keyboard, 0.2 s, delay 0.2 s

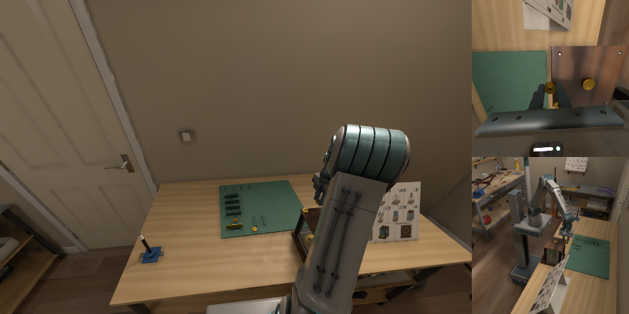R 377 558 485, 0 100 0, 19 0 -98, 23. Base. Camera 810, 0 55 83, 100 0 0

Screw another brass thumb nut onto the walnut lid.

> d20 r1 s8 q11 x12
